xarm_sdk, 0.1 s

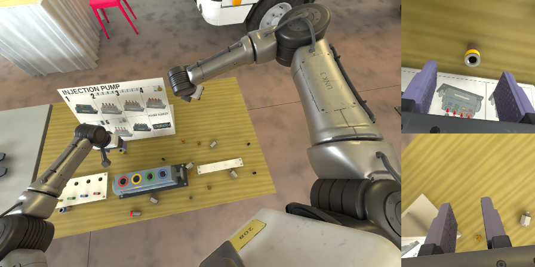R 553 -240 267, 25 -42 -87, -86 -51 0, 33. L 607 188 107, -1 0 -100, 45 89 0, 71. Base. Camera 207 -32 785, 31 -21 -93, -57 -82 0
right.set_servo_cartesian([552.8, -239.9, 267.3, 180.0, -29.1, -59.7])
right.set_gripper_position(294)
left.set_servo_cartesian([606.5, 187.6, 107.0, -179.8, -0.3, 153.2])
left.set_gripper_position(642)
base.move(0.0, 0.0, 0.0)

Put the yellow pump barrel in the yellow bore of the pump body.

right.set_servo_cartesian([552.8, -240.3, 267.3, 180.0, -29.0, -59.7])
left.set_servo_cartesian([613.9, 190.6, 80.3, -179.9, -0.2, 150.3])
base.move(-0.2, 0.1, 0.0)
